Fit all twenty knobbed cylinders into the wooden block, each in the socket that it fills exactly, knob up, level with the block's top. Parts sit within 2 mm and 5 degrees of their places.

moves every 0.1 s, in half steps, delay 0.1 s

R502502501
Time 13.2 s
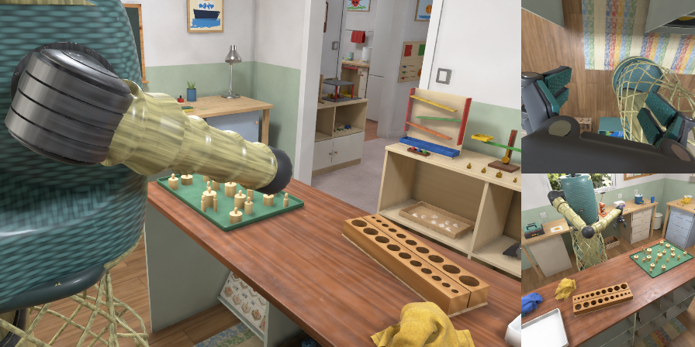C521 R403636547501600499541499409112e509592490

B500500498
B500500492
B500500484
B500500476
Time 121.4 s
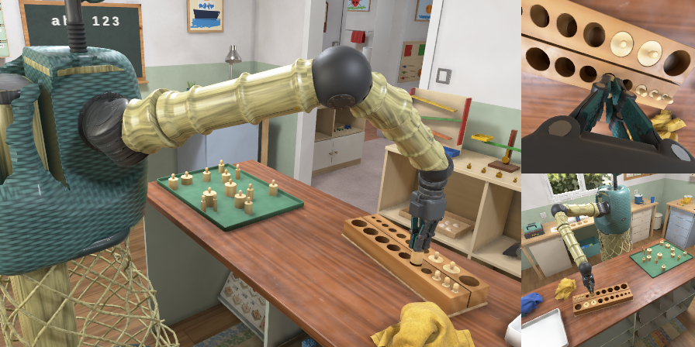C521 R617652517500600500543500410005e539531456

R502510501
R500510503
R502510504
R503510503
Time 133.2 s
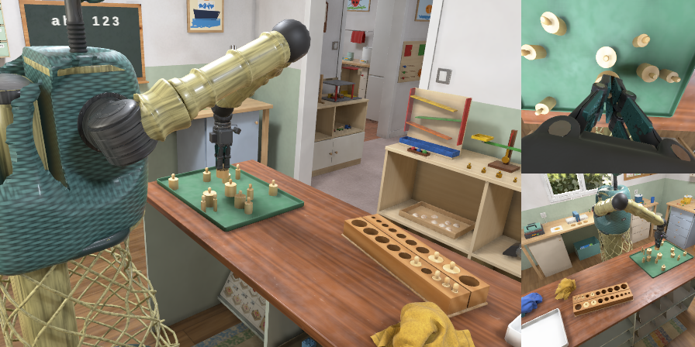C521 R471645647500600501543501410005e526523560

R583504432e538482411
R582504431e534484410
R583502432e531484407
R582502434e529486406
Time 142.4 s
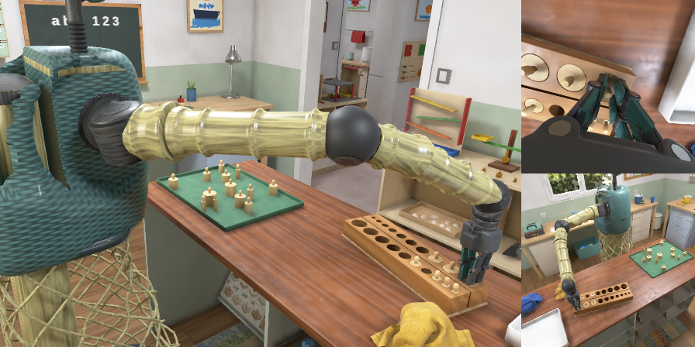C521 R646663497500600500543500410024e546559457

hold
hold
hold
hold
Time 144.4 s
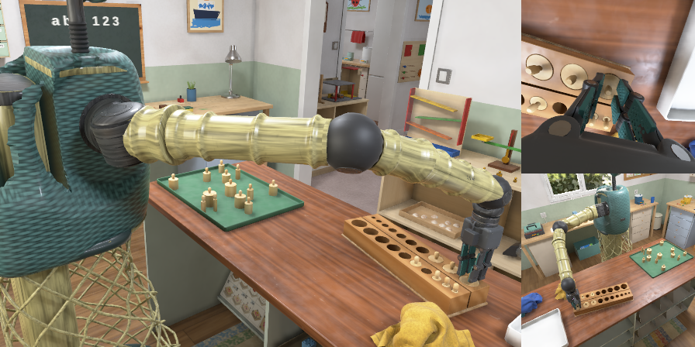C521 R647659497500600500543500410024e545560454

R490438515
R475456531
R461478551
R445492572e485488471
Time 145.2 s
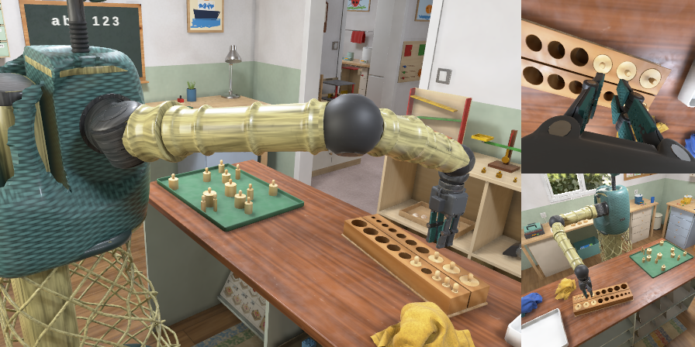C521 R628647519500600500543500410024e542549450

R431502588
R431502585e495492493
R431504585e498494499
R435508581e499490504
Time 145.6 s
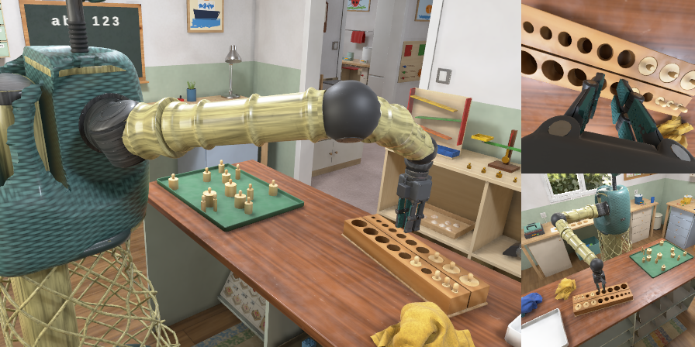C521 R612646539501600500543500410024e543545454

R435506581502500501500e501486511
R437506578e501482517
R436508579e503480527
R432506584e503480530
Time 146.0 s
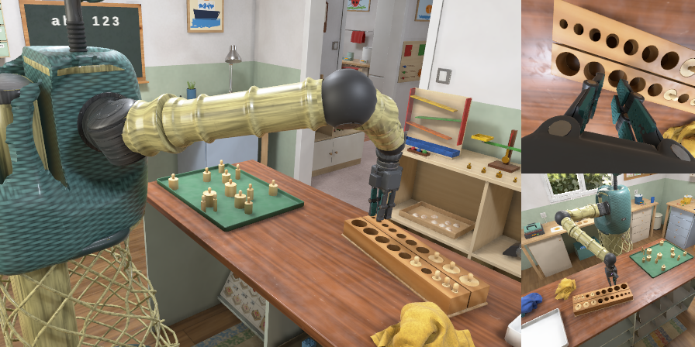C521 R597647557500600500543500410024e545542462

R430500590e504480535
R430500590e503476542
R431502585e502474547
R432502584500500500500e502478549
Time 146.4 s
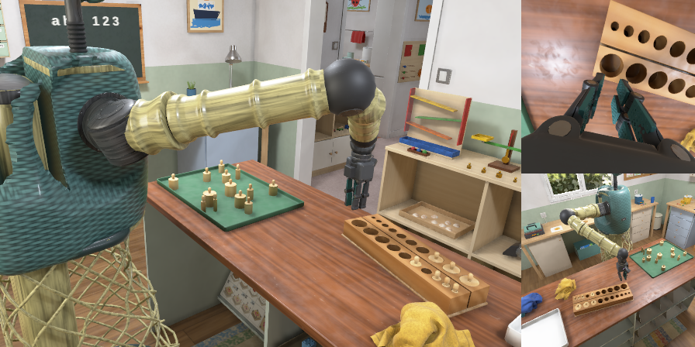C521 R579647579500600500543500410024e547538478

R431504585e502480552
R431504588e500478558
R429504587e497476561
R429502587e496480563
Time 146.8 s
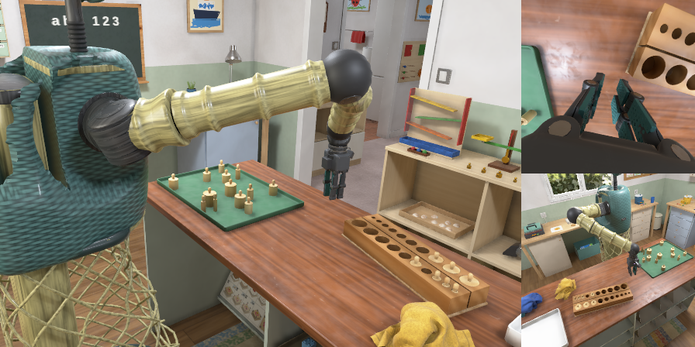C521 R563647598501600500543500410024e548535495

R432502587e494482564
R433504585e492482567
R432504587e489482570
R431502588e486484573
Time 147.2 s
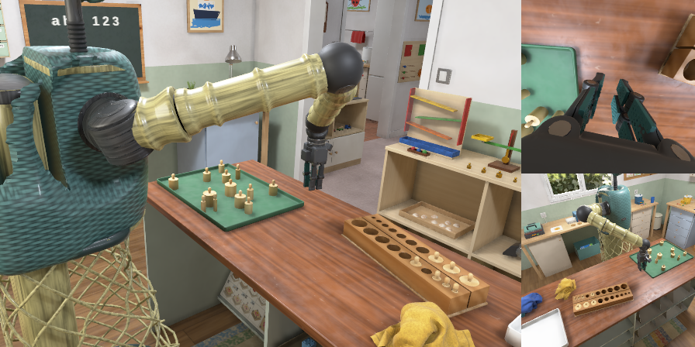C521 R547647617500600500543500410024e546533513

R432504587e484486573
R432504587e480486575
R431504585e477486575
R431502585e474488575
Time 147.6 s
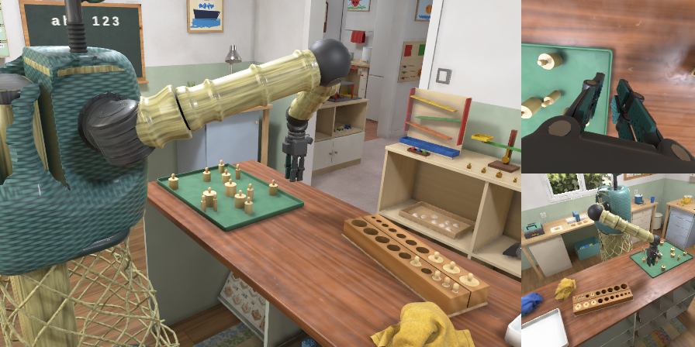C521 R534647633500600500543500410024e544533528

R432502587e472490574
R431504585e468490576
R432504587e464492578
R431504588e461496578
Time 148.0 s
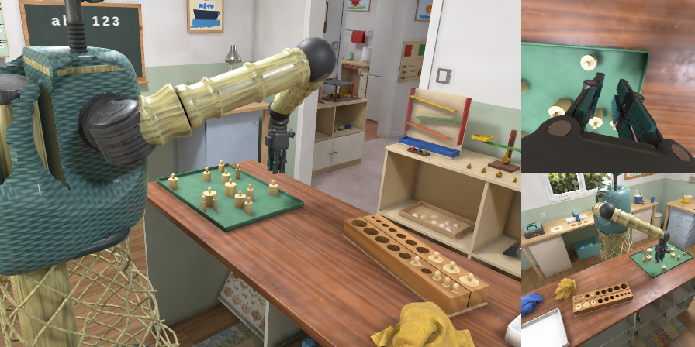C521 R516647654500600500543500410024e535534552

R429504587e460498576
R429504587e455498575
R432504587e451498574
R432504587e450502573
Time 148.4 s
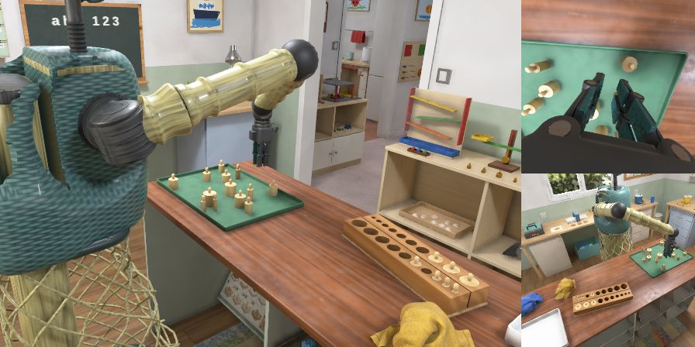C521 R500647673500600500543500410024e526537570

R431502588e445504575
R432504587e444506570
R429504587e439508569
R431504585e436508567
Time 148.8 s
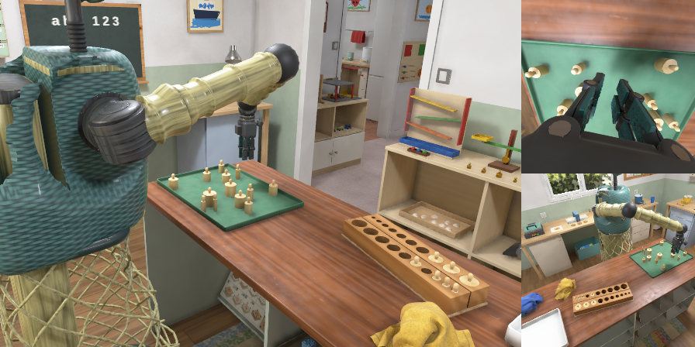C521 R484647692500600500543500410024e513543587

R432504587e439520564
R431504588e438530562
R433506585e432526560
R437504581e427516556
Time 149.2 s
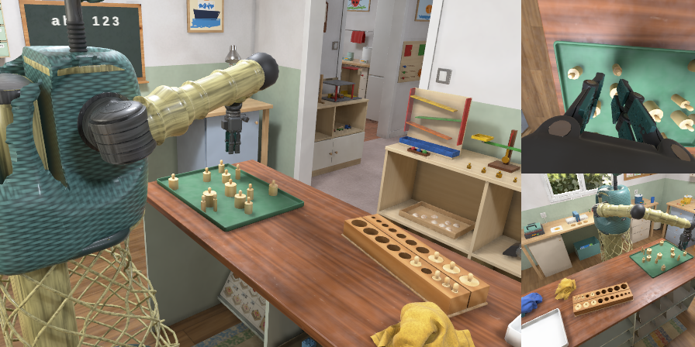C521 R469647711499600500543500410024e498552603

R448508569e432510547
R458520554e445516539
R474536539e463520524
R490552521e483522514
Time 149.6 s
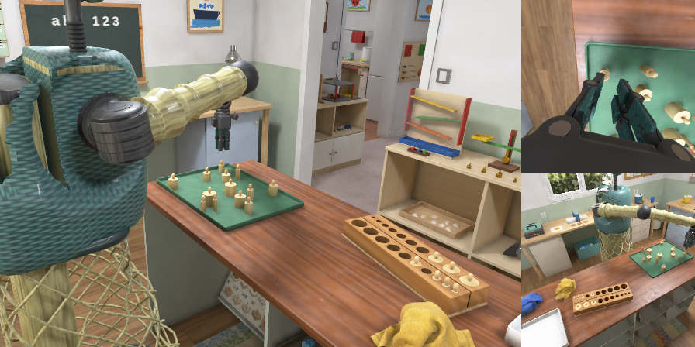C521 R459649722500600500543500410024e487557611

R499556507501500498500e495516506
R503546503
R502528504
hold
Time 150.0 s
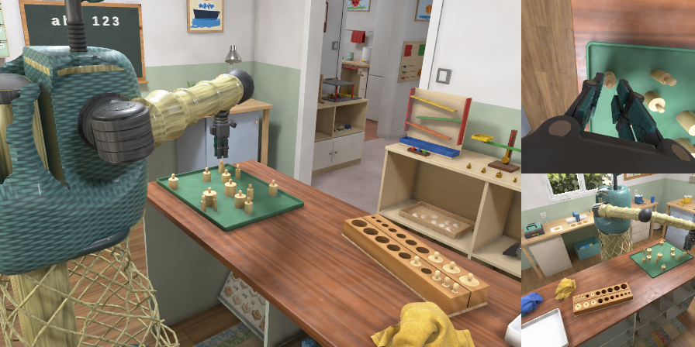C521 R458659724500600500543500410024e483565614

hold
hold
hold
R502504501
R504506501
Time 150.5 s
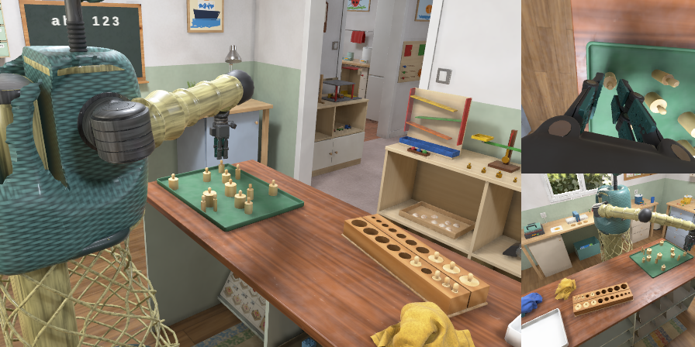C521 R458660724500600500543500410024e483565614

hold
hold
hold
R503512500
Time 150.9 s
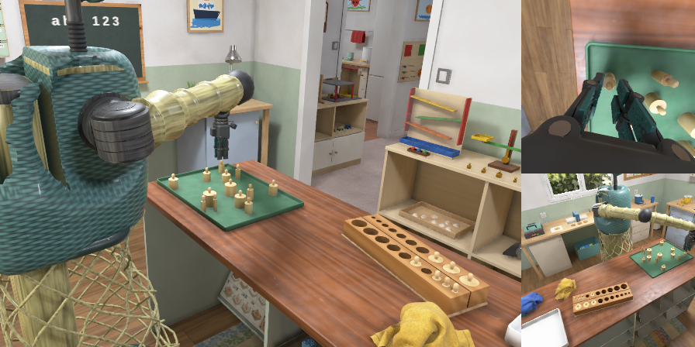C521 R458660724500600500543500410024e483565614

R507518498
R506526500
R504530501
R502528501
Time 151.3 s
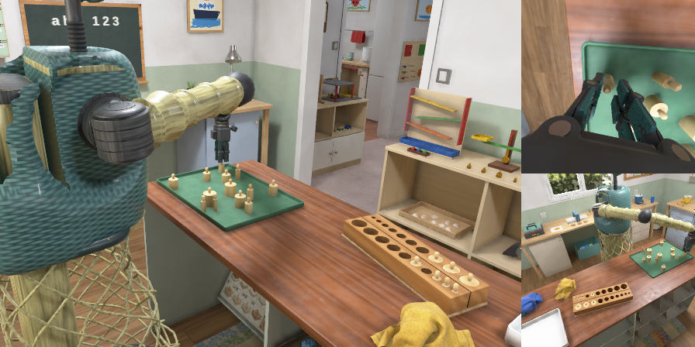C521 R459664723500600500543500410024e483567614

R502520504
R500512503
R502506501
hold
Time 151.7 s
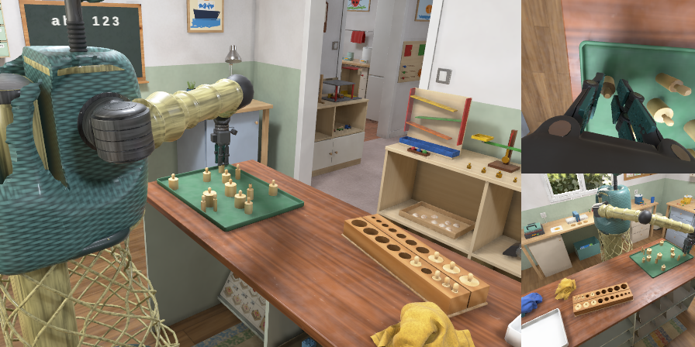C521 R459667723500600500543500410024e483569614

hold
R502504501500500500476
hold
hold
hold
